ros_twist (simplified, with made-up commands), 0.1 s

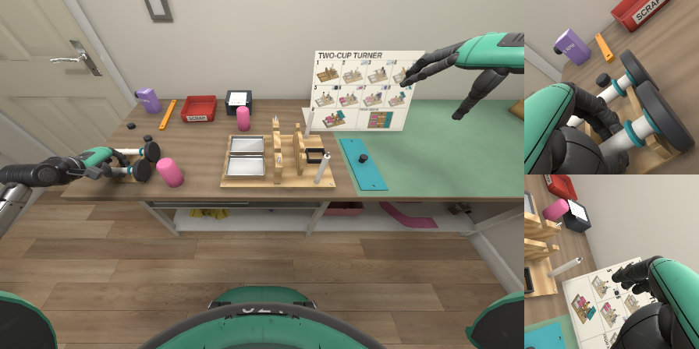R 470 -348 313, 41 -6 -91, 68 69 26, 96, tips 15 -12 123, 21 106 124, 4 106 125, -13 107 122, -28 104 102. L 496 464 48, 25 1 -97, -97 1 -25, 15, tips 15 -32 124, 23 -62 125, 7 -61 125, -10 -40 59, -21 -39 54. Base. Head 0 46. Camera 123 0 494, 62 0 -78, 0 -100 0

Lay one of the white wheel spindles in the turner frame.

right_twist: {linear: {x: 0.000, y: 0.000, z: 0.000}, angular: {x: 0.00, y: 0.00, z: 0.00}}
right_gripper: {position: 0.096}
right_thumb: {thumb_x: 0.000, thumb_y: 0.000, thumb_z: 0.000}
right_index: {index_x: 0.000, index_y: 0.000, index_z: 0.000}
right_middle: {middle_x: 0.000, middle_y: 0.000, middle_z: 0.000}
right_ring: {ring_x: 0.000, ring_y: 0.000, ring_z: 0.000}
right_little: {little_x: 0.000, little_y: 0.000, little_z: 0.000}
left_twist: {linear: {x: 0.000, y: 0.000, z: 0.061}, angular: {x: 0.00, y: 0.00, z: 0.00}}
left_gripper: {position: 0.001}
left_thumb: {thumb_x: 0.000, thumb_y: 0.000, thumb_z: 0.000}
left_index: {index_x: 0.000, index_y: 0.000, index_z: 0.000}
left_middle: {middle_x: 0.000, middle_y: 0.000, middle_z: 0.000}
left_ring: {ring_x: 0.000, ring_y: 0.000, ring_z: 0.000}
left_little: {little_x: 0.000, little_y: 0.000, little_z: 0.000}
cmd_vel: {linear: {x: 0.000, y: 0.000}, angular: {z: 0.00}}
head: {pan: 0.00, tilt: 0.00}
